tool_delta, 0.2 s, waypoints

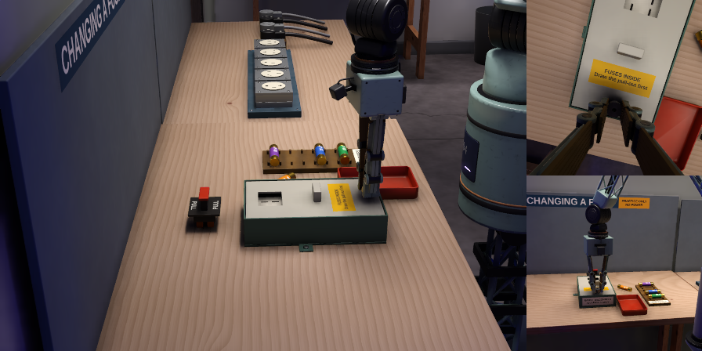R 203 663 1355, 0 100 0, -14 0 99, 24. Camera 756, -1 43 90, 100 2 0

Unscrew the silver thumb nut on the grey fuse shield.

R500500497500500463476
